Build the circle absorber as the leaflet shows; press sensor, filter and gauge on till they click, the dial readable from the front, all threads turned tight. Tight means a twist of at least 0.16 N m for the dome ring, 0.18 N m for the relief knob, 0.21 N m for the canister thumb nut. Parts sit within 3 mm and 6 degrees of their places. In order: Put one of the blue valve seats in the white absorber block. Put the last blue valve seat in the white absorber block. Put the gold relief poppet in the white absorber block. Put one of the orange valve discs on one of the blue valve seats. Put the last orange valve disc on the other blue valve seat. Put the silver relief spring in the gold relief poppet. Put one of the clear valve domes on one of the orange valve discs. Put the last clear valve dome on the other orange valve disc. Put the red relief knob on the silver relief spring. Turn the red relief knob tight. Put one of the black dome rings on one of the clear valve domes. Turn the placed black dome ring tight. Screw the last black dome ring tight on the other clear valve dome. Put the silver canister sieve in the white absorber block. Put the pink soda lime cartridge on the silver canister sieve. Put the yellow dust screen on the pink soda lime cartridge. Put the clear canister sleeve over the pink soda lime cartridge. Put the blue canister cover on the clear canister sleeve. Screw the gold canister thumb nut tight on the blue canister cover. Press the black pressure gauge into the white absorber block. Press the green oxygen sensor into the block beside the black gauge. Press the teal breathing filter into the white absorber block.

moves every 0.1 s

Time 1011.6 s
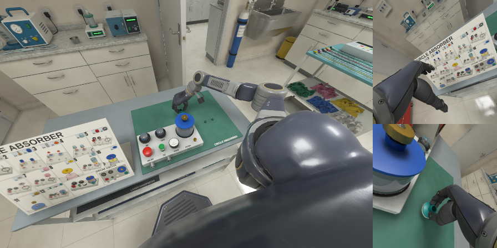C555 R489645377498599510402500479017t515529625i524561625m507561625r490540566l479539560e571578330 L381582245500600500550500413096t515512623i521394624m504394625r487393622l472396602e388593178 E470554

R501497499t501512497i499499499r500500497l501500497
R500491499t501511497i500496499m499494498r500500497
R500483499r500500497l501501497
R502471496500497500500i499495499r500500497
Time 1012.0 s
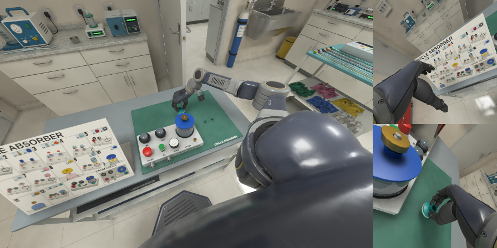C555 R489639377498599510402500479015t516531624i524561625m506561626r490540563l479540556e571576330 L381582245500600500550500413096t515512623i521394624m504394625r487393622l472396602e388593178 E470554

R504459491500494500500t500511497m500494497r500500497l500500498e508478500
R508452481500488500500r500500497l500500498e510475499
R512450472500481500500m500494497l500500498e512477496
R514452465500476500500t501512497i499495498r500501497l500501498e510480496
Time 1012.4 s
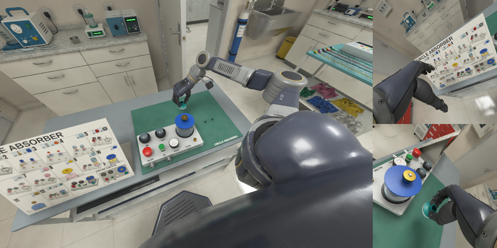C555 R493619368495599510409500458015t515531624i523561625m506560625r490540559l479540554e576567329 L381582245500600500550500413096t515512623i521394624m504394625r487393622l472396602e388593178 E470554

R516455461500472500500t501514496i499494498m500493497l500501498e510482495
R518462457499469500500m500492497l500501498e507485496
R519469454499468500500r500501499e506487495
R520480453499467500500l500501499e506494496
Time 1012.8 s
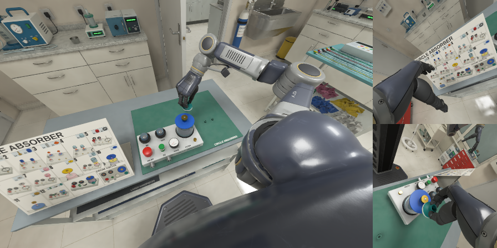C555 R500603349491599507437500422014t515531624i523561625m507560625r490541557l478541551e580559326 L381582245500600500550500413096t515512623i521394624m504394625r487393622l472396602e388593178 E470554

R519493453499467499500r499501499e504500497
R518506457499469500500e503506497
R516516462499472500500e504510497
R512524471499479500500r500502499e501511499
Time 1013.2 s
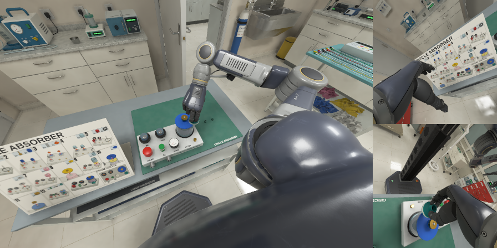C555 R506606333489599503473501404014t515531624i523561625m507560625r490542556l478542551e583561325 L381582245500600500550500413096t515512623i521394624m504394625r487393622l472396602e388593178 E470554

R508528481499487500500
R505529488500492500500
R503529492500495500500
R502529495500497499500e499514499
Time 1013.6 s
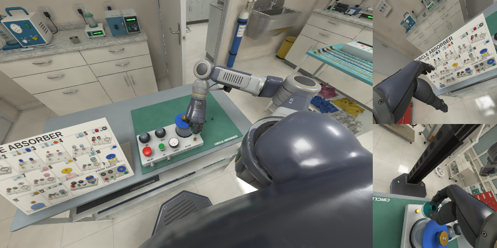C555 R509620327489599501488500401014t515531624i523561625m507560625r490543556l478542551e583568324 L381581245500600500550500413096t515512623i521394624m504394625r487393622l472396602e387593178 E470554

R501528497500498500500e498513499
R501523498500499500500e499510499
R501515499e498507500
R500508500e500502500
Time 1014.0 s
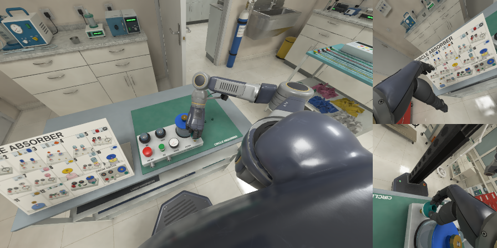C555 R509629326490599501489500401014t515531624i523561625m507560625r490543556l478542551e583573324 L381582245500600500550500413096t515512623i521394624m504394625r487393622l472396602e388593178 E470554

R500504500e500502500
R501501499
hold
hold
hold
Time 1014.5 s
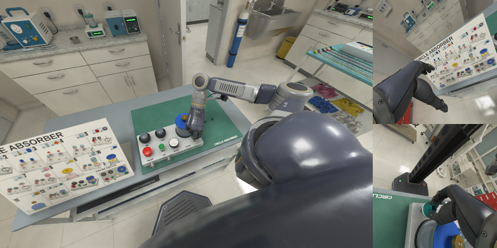C555 R509630326490599501489500401014t515531624i523561625m507560625r490543556l478542551e583573324 L381582245500600500550500413096t515512623i521394624m504394625r487393622l472396602e388593178 E470554

R501501499499500500500
R501502499498500499500
R501503499498500499500
R500503500
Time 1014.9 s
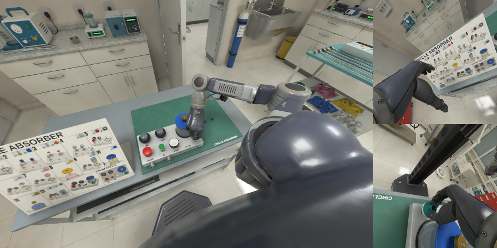C555 R509631326491600499489498401014t515531624i523561625m507560625r490543556l478542551e582574324 L381582245500600500550500413096t515512623i521394624m504394625r487393622l472396602e388593178 E470554

R500503500
R501503499
R501501499
hold
hold
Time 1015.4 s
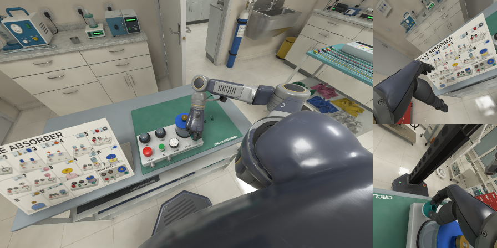C555 R509632326491600499489498401014t515531624i523561625m507560625r490543556l478542551e582575324 L381582245500600500550500413096t515512623i521394624m504394625r487393622l472396602e388593178 E470554

R500502499t501521493i499491497m499489495
R500504499t502525491i499488496m499486494
R501505499t502526491
R501506500m499486493
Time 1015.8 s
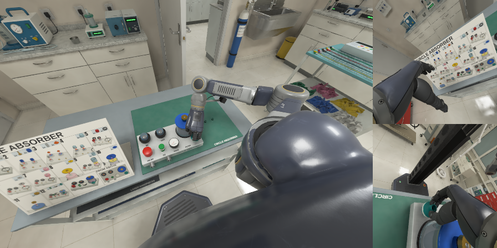C555 R509634326491600499489498401013t515532624i525560625m507560625r490543556l478542551e582575324 L381582245500600500550500413096t515512623i521394624m504394625r487393622l472396602e388593178 E470554

R501506500t503526490i497489496
R501506499
R501508499
R500510500
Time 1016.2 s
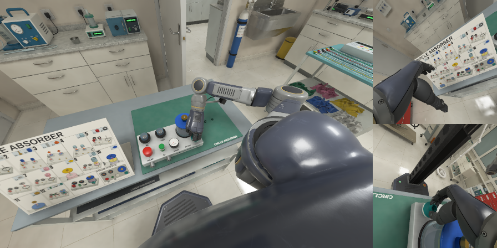C555 R509635326490600499489498401013t515532624i524559625m507560625r490543556l478542551e581576324 L381582245500600500550500413096t515512623i521394624m504394625r487393622l472396602e388593179 E470554

R500512500t503527489m499487494
R500514500e498502501
Re498502501
hold
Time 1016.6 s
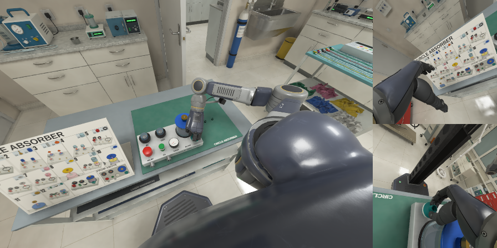C555 R509635327491600499489498401013t514531624i524559624m507559625r490543556l478542551e581576325 L381582246500600500550500413096t515512623i521394624m504394625r487393622l472396602e388593179 E470554

hold
hold
R501509501
R501504501
R501500501
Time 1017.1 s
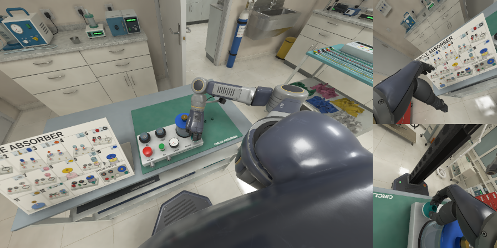C555 R509635326491600498489497401013t514531624i524559624m507559625r490543556l478542551e581576324 L381582246500600500550500413096t515512623i521394624m504394625r487393622l472396602e388593179 E470554

R501496500
R501496499
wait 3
R501498499t502520493i498491497m499489495
R501499499t501507498i499497499m499496498
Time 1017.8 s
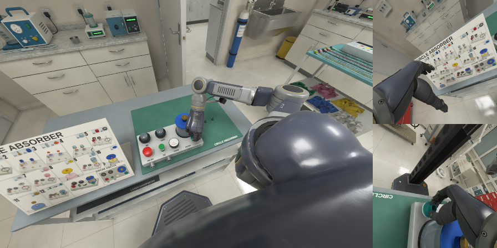C555 R509634326491600499489498401014t515531624i524560625m507561626r490543556l478542551e582576324 L381581245500600500550500413096t515512623i521394624m504394625r487393622l472396602e388593178 E470554

Rt500499500i500501500m500501500
Rt500498500i500502500m500502500
Rt500497500i500503500m501503500
R500499499t500497500i500504500m500504500
R500494499t500494500i500507500m500508500r500498503l501498502
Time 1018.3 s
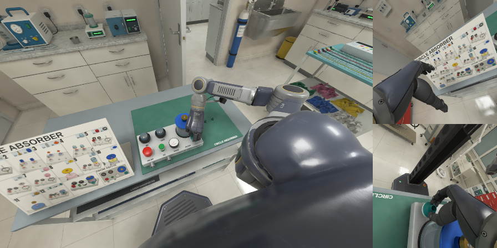C555 R509634326491600499489498401021t515528624i524564625m507564626r490543556l478542551e582575324 L381582245500600500550500413096t515512623i521394624m504394625r487393622l472396602e388593178 E470554

R503487500t500497500i500504500m499504500r500499503l500499503
R511478505t500491500i500510500m499510499r500498506l501498506e506487498
R521472510t501489500i500512500m499511499r500499503l500499505e512482494
R532469515m500509500l500500502e516479490
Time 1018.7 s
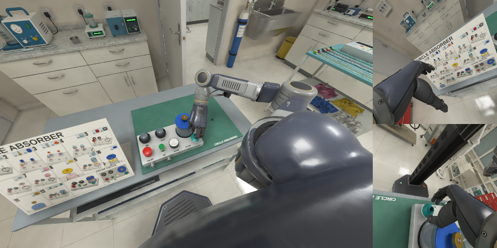C555 R514625328491600499489498401041t515519624i524575625m506575625r490541561l479539557e585571322 L381582245500600500550500413096t515512623i521394624m504394625r487393622l472396602e388593178 E470554

R540467518r500500502l500500502e519465487
R542467519e515451487
R539470518r500500502l501499503e510452487
R532476515r500500502l501500501e505465490
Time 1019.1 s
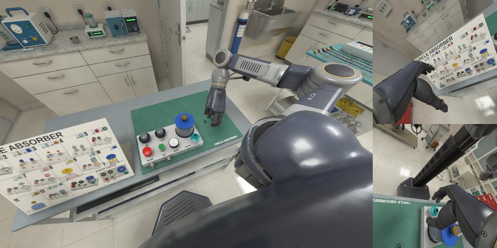C555 R529613336490600499489498401051t515514624i524580625m506579625r490541563l478539558e591552316 L381581245500600500550500413096t515512623i521394624m504394625r487393622l472396602e387593178 E470554

R525484512r500500502e503481493
R515495507
R507504503r500499501
R503505500
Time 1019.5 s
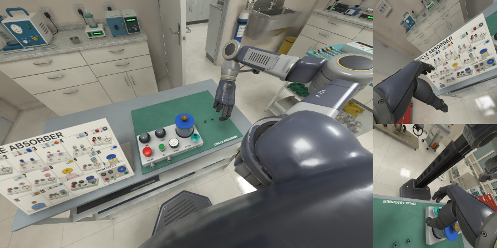C555 R538608340490600499489498401051t515514624i524580625m506579625r490541565l479539559e593548314 L381582245500600500550500413096t515512623i521394624m504394625r487393622l472396602e388593178 E470554

hold
hold
hold
hold
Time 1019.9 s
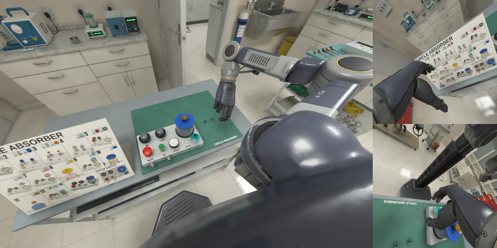C555 R538609340491600499489498401051t515514624i524580625m506579625r490540566l479539559e593549314 L381582245500600500550500413096t515512623i521394624m504394625r487393622l472396602e388593178 E470554

hold
hold
hold
hold
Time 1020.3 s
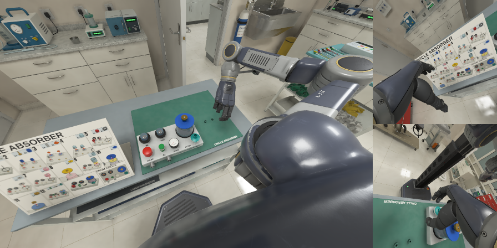C555 R538609340491600499489498401051t515514624i524580625m506579625r490540566l479539559e593549314 L381582245500600500550500413096t515512623i521394624m504394625r487393622l472396602e388593178 E470554

done
